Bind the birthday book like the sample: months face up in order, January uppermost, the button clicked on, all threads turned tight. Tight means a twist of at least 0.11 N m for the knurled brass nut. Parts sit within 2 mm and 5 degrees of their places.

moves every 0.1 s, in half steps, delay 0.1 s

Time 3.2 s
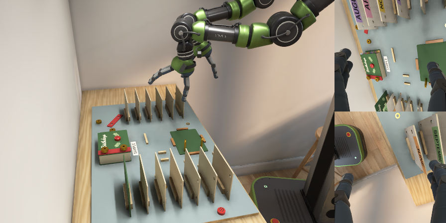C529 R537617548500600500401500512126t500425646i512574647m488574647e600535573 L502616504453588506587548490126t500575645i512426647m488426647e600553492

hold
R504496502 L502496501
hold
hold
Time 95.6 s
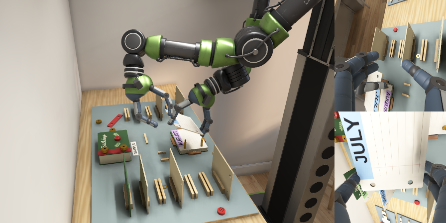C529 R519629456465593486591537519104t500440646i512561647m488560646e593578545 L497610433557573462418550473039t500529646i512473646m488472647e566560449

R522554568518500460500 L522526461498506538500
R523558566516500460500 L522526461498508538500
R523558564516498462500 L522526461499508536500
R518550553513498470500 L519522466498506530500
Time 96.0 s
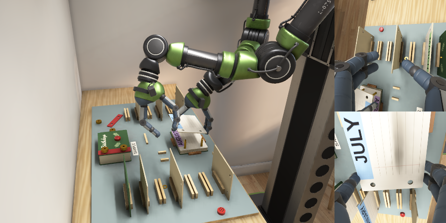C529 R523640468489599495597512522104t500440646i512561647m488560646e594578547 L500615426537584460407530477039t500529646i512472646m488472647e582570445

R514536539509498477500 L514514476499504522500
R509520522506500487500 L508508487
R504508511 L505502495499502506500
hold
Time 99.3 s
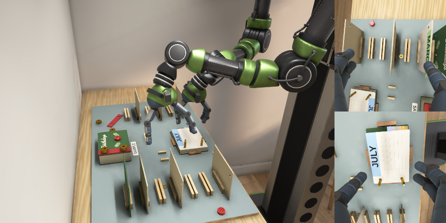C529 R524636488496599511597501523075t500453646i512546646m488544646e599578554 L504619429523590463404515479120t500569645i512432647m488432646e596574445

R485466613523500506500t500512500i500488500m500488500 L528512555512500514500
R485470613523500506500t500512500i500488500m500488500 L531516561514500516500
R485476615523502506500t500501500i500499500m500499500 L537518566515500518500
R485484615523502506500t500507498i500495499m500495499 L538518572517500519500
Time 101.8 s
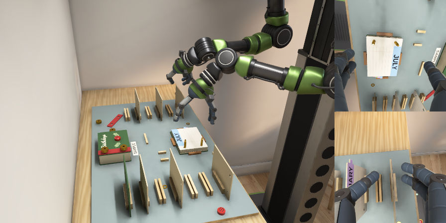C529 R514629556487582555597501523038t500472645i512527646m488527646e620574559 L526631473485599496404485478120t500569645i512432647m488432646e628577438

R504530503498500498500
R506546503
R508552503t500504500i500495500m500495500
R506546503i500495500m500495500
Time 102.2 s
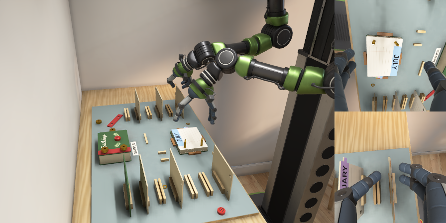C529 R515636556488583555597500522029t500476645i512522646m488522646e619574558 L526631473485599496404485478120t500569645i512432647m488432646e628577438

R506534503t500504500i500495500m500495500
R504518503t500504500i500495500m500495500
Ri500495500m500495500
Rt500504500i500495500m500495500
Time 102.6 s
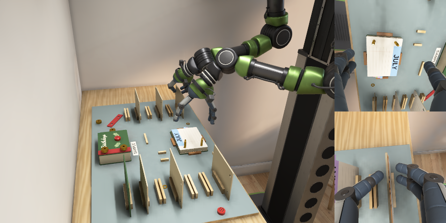C529 R515641557488583555597500523018t500481645i512516647m488516647e619574558 L526631473485599496404485478120t500569645i512432647m488432646e628577438

Rt500504501i500495500m500495500
Ri500495500m500495500
Rt500504500i500495500m500495500
Rt500505500i500495500m500495500
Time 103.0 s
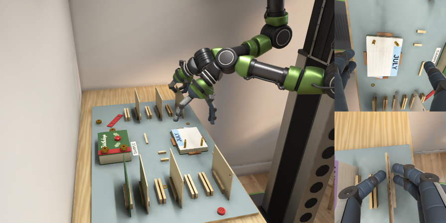C529 R515641557488583555597500523009t500485646i512511647m488510647e619574558 L526631473485599496404485478120t500569645i512432647m488432646e628577438

Rt500506500i500495500m500495500
Rt500505500i500495500m500495500
Rt500505500i500496500
Rt500504498i500497498m500497498
Rt500511494i500492495m500492495
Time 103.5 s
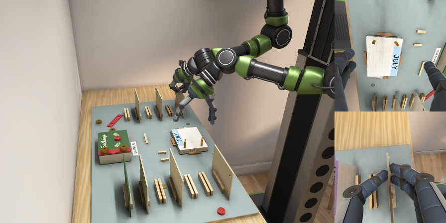C529 R515640557488583555597500523000t500490646i512507647m488506647e619574558 L526631473485599496404485478120t500569645i512432647m488432646e628577438

R502492500t500517490i500487493m500487493
R502482500t500518490i500486493m500486493
R502468500t500517491
R502454498t500516492
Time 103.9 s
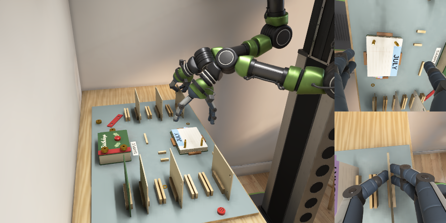C529 R515639557488583555597500523000t500492644i512506646m488506646e619574558 L526631473485599496404485478120t500569645i512432647m488432646e628577438

R503434494
R504416486
R508402473
R512396459 L502498500
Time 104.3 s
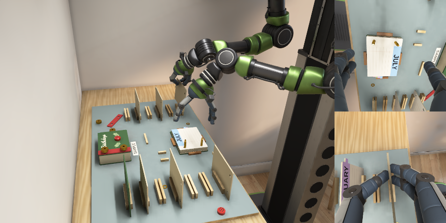C529 R516627555487583555597500523000t500492644i512506646m488506646e620574560 L526631473485599496404485478120t500569645i512432647m488432646e628577438

R514394449 L499496504501502504500
R510398445503502496500 L495492507501502506500
R497424439506504487500 L492488511501502510500
R481456435510506475500 L488484514500500514500
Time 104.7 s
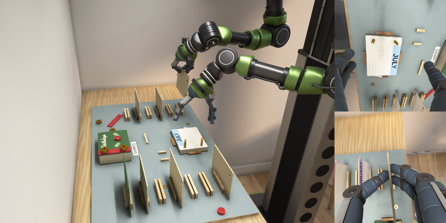C529 R517609547488583555597499522000t500492644i512506646m488506646e614575560 L525630474483598497404483479120t500569645i512432647m488432646e628577438

R467486434511506465500 L483482518499500518500
R461504438512508461500 L478480523501502520500
R460512440512508459500 L478476527500504524500
R460512441514508460500 L475472531500504528500
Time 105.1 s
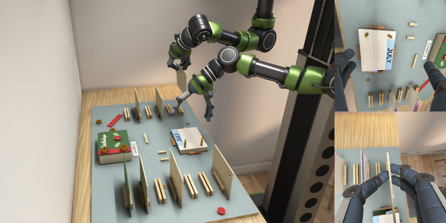C529 R512606536507579561596478518000t500492644i512506646m488506646e593578548 L522627477472596497406472479120t500569645i512432647m488432646e628577437

R462512442514506460500 L472468536499502532500
R462512442512506461500 L468464540499502536500
R462514442512508461500 L463460545500504538500
R460514443512508461500 L463460547500506540500
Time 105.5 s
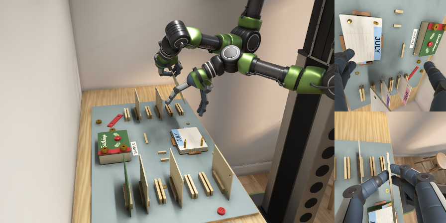C529 R505609525529569566588453511000t500492644i512506646m488506646e574574535 L516621483454589497413454481120t500569645i512432647m488432646e626577437

R460514443512508461500 L468464542501504536500
R460514443512506461500 L475472533500504528500
R462516442512506463500 L485482520500502516500
R464514444512506463500
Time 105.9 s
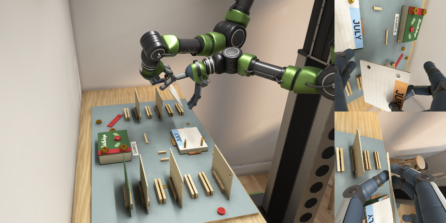C529 R497611515547555569574433503000t500492644i512506646m488506646e554564523 L510615490437578499424438482120t500569645i512432647m488432646e624578439

R472512455509506469500
R480508469506506477500
R492504485
R501500494501502496500 L504498501
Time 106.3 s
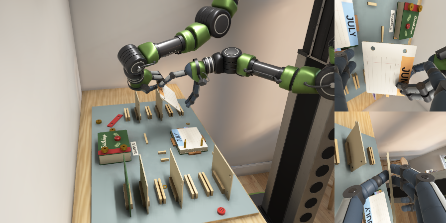C529 R492613508559541570560420496000t500492644i512506646m488506646e539549513 L509615491436577499425437483120t500569645i512432647m488432646e624578439

L504498501500500502500
R504498503
hold
hold
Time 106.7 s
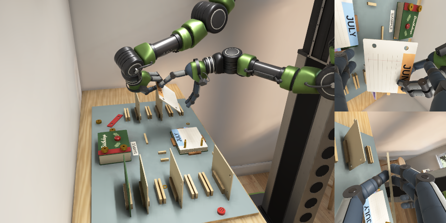C529 R492613507559540570560420496000t500492644i512506646m488506646e539549512 L509615491435576499425436483120t500569645i512432647m488432646e624578438

hold
hold
hold
R504498503
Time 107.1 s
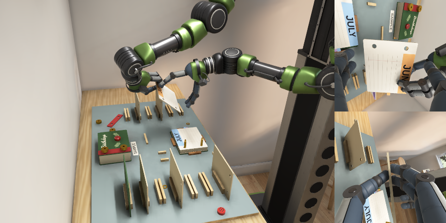C529 R492613507559541570560420496000t500492644i512506646m488506646e539549512 L509615491435576499425436483120t500569645i512432647m488432646e624578439

hold
hold
hold
L490514497502498500500
Rt500515492i500486493m500485492 L479530495504498503500
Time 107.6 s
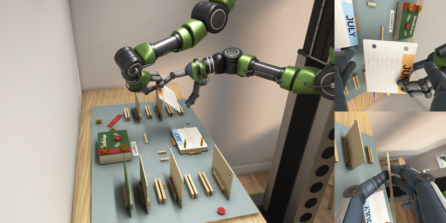C529 R492613507559541570560420496000t500492644i512506646m488506646e539549512 L509615491435576499425436482120t500569645i512432647m488432646e624578439

L473536494504498503500
L474532496
L482520499
L492512501t500496500i500504500m500505500
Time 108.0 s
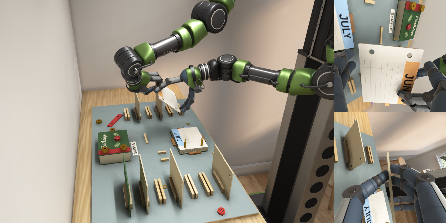C529 R492613507559541570560420496000t500491644i512506646m488505646e539549512 L504621490434576500426436480120t500569645i512432647m488432646e621578441

L498506502t500489500i500511500m500511500
L500502502t500496501i500503501m500504501
L500500500t500498500i500501500m500502500
Lt500496501i500502501m500504501
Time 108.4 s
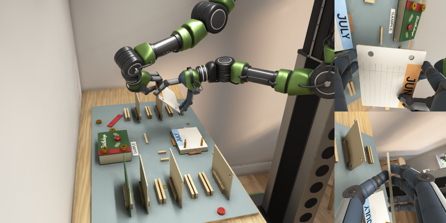C529 R492613507559541570560420496000t500491644i512506646m488505646e539549513 L503622490434576500426436481110t500564646i512437647m488437647e621578442

Lt500489501i500509501m500509501
Lt500483501i500513501m500514501
Lt500483501i500513501m500515501
Li500513501
Lt500483502m500515502
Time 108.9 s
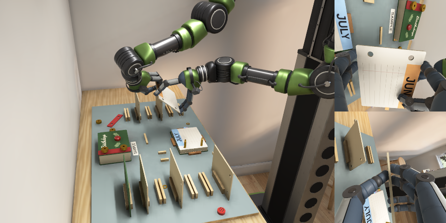C529 R492613507559541570560420496000t500491644i512506646m488505646e539549513 L503622490434576500426436481104t500561645i512439647m488439647e621578442

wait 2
R502498502t500508497i500493497m500493497
Rt500501500i500499500m500499500
R502496502t500499500i500502500m500501500
R500496500t500497500i500503500m500503500 L504500501
R496492499t500497499i500504499m500504499 L510506503
R490488499t500495500i500506500m500507500 L519514505
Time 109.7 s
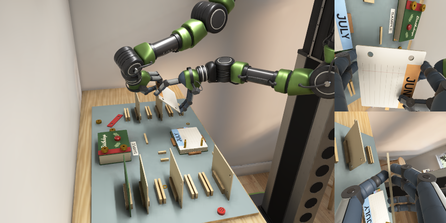C529 R492613507559540570560420496004t500488645i512509646m488508646e538548512 L504622490434576500426436480104t500561645i512439647m488439647e621578442

R488484498t500495500i500506500 L528522504501500496500
R486484496t500496501i500505501m500505501 L533528497499500490500
R484486496497498508500t500499501 L534532487501498478500
R482490497494496515500t500495501i500506501m500506501 L534532475501498468500
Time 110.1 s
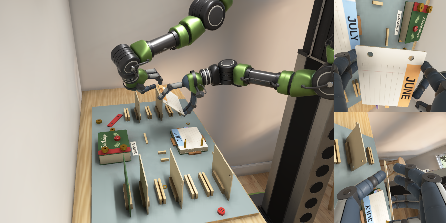C529 R489610506559541570561421496014t500483645i512515646m488514646e536545511 L509627489439579499422440480104t500561645i512439647m488439647e623578440

R486498502490494525500t500488500i500513500m500514500 L535532471502498462500
R489504504487492530500 L535532469502500460500
R493510507486492536500 L535534469502500460500
R495510509486492538500 L535534469502498460500
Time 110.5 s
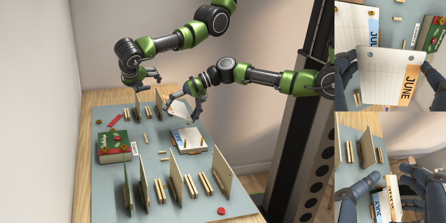C529 R485611507547555569573432504037t500472645i512526646m488527646e544555516 L515634484459591500411460479104t500561645i512439647m488439647e624578439

R495512509486492538500 L535534469502498460500
R493512509486492538500 L533534469502498460500
R493514507486492538500 L533534467502498460500
R493512507486492538500 L533534469502498462500
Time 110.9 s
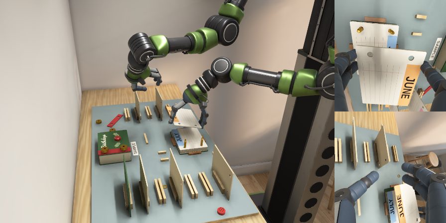C529 R483614508529570565587452513039t500471645i512528646m488528646e555564522 L521640478483599500404483478104t500561645i512439647m488439647e623578441

R495512507486492538500 L528528476501500468500
R495512507486492536500 L523520483502500476500
R495510507489492531500 L514510490500500486500
R497508506491494523500
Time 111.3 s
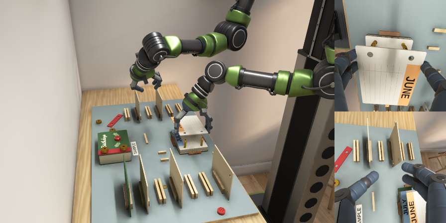C529 R482617509509579560594474520040t500471645i512528646m488528646e565570528 L525644474499600501402499478104t500561645i512439647m488439647e621578442

hold
R500502500497498506500
hold
hold
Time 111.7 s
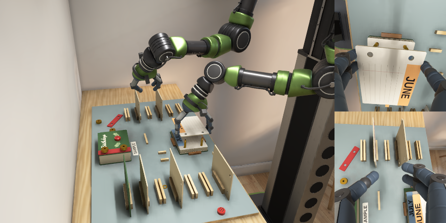C529 R481617509504581558595480522040t500471645i512528646m488528646e567571530 L525645474500600500402500478104t500561645i512439647m488439647e621578442

hold
Rt500495500i500505500m500504500 L502504500504498501500
Rt500487500i500513500m500513500 L504510499508498501500
Rt500479500i500521500m500521500 L504518499508498501500
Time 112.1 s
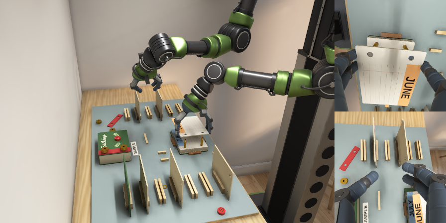C529 R481617509503581558595480522048t500467645i512532646m488532646e567571530 L525645474500600502403500477104t500561645i512439647m488439647e621578442

Rt500475500i500526500m500526500 L504522499
Rt500474500i500528500m500528500 L502524500
R502498502t500479500i500519500m500519500 L502526500
Ri500513499m500513499 L502526500
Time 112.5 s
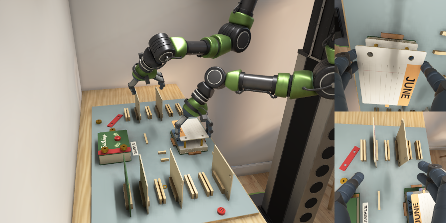C529 R481617509504581558595480522108t500437646i512562647m488562647e567571530 L526650474500600504403501477104t500561645i512439647m488439647e621578442

L502528500
L502528500
Rm500501500 L502528500
L502524500
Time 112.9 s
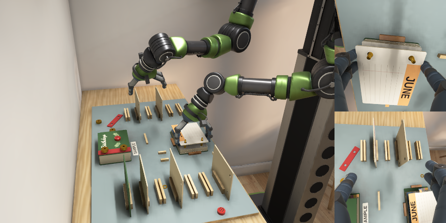C529 R481617509504581558595480522119t500431646i512568646m488568646e567571530 L526655474500600504403501477104t500561645i512440647m488439647e620578442

L502518500t500487501i500509501m500511501
L502510500t500496501i500503501m500504501
L502506500t500501500i500499500m500499500
Lt500502500i500498500m500498500
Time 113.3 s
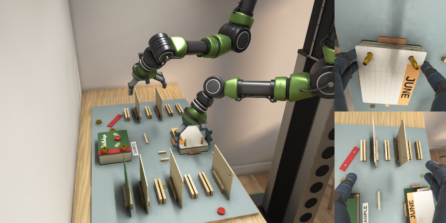C529 R481617509504581558595480522120t500431646i512568646m488568646e567571530 L526658474500600504403501477107t500562645i512438647m488438647e620578442

Lt500503500i500497500m500497500
Lt500504500i500496500m500496500
L502496500t500506500i500495500m500495500
L502482500i500497500
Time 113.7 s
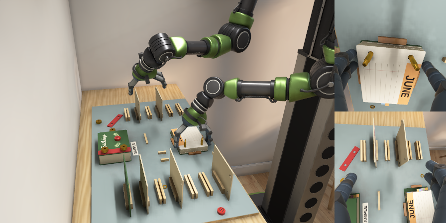C529 R481617509504581558595480522120t500431646i512568646m488568646e567571530 L526658474499600504403500477116t500567645i512434647m488434646e620578442

L502462500t500494500i500505500m500505500
R509500497498500502500 L502442500t500487500i500512500m500512500
R515502492495500503500 L502428498i500512500m500512500
R522504487491500503500 L505422491496500499500t500488500i500511500m500512500
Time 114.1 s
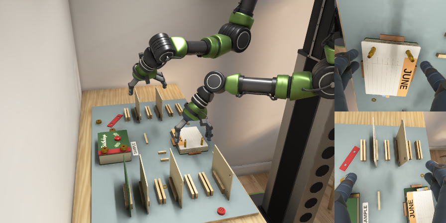C529 R482618509503582558596481522120t500431646i512568646m488568646e568572530 L526649473499600504403500477099t500558645i512442647m488442647e622578442

R527504484490500502500 L513424478492500499500t500488500i500511500m500512500
R533508483485502504500 L520436461488500496500t500487500i500512500m500512500
R539510480483502504500 L524448445484500496500t500488500i500511500m500512500
R546512477481500505500 L528458437481500495500t500488500i500512500m500512500
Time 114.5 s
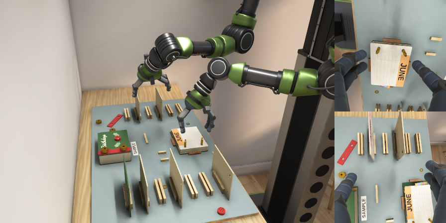C529 R487619505501586551596485523120t500431646i512568646m488568646e573573533 L528637467501600498403500477071t500544645i512455647m488455647e625578440

R551512473479500505500 L530464434479500495500t500488500i500512500m500512500
R555514468477500507500 L532468432479500495500t500488500i500512500m500512500
R560516464475502506500 L533474430479500495500t500499500i500503500m500503500
R566518463471502508500 L533478428477500494500t500495499i500504499m500504499
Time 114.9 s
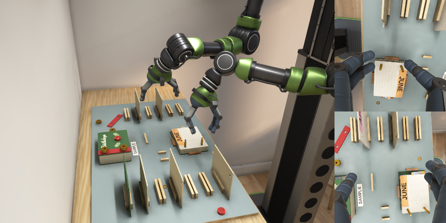C529 R496622499498592539597492525120t500431646i512568646m488568646e581576537 L533632455503599486403500477047t500532645i512467647m488468647e630577439

R573520460469500507500 L533482428477500494500t500497500i500504500m500503500
R577522457466500509500 L533486428475500494500t500495500i500505500m500505500
R582524454464500509500 L533492428475500492500i500505500
R588526450462502511500 L531496428475500492500t500494499i500504499m500504499
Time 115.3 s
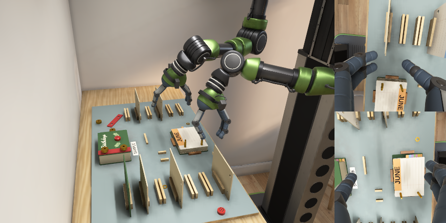C529 R509626491492598520597503525120t500431646i512568646m488568646e591578545 L539629441507596472403500477040t500528645i512471647m488471646e635576438

R591526449460502510500 L530498432475500494500t500499500i500502500m500502500
R577522457466500509500 L527500439479500495500t500501500m500501500
R557516468475500506500 L524502449482500495500
R533510483485500504500 L516500462486500498500
